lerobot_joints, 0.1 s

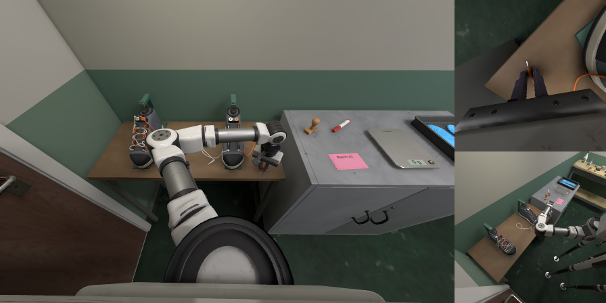R joints -38 84 96 119 98 87 128, 635 -158 13, 1 0 -100, 50 87 1, 15. Torso joints 615. Base. Camera 246 1 601, 63 1 -77, 1 -100 0
{"j1.pos": -37.8, "j2.pos": 84.5, "j3.pos": 95.9, "j4.pos": 118.8, "j5.pos": 98.4, "j6.pos": 87.4, "j7.pos": 128.3, "grip.pos": 13, "t1.pos": 614.8, "forward.pos": 0.0, "left.pos": 0.0, "turn_left.pos": 0.0}

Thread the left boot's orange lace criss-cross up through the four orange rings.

{"j1.pos": -37.7, "j2.pos": 84.5, "j3.pos": 95.8, "j4.pos": 118.4, "j5.pos": 98.3, "j6.pos": 87.4, "j7.pos": 128.6, "grip.pos": 13, "t1.pos": 614.8, "forward.pos": 0.0, "left.pos": 0.1, "turn_left.pos": 0.0}
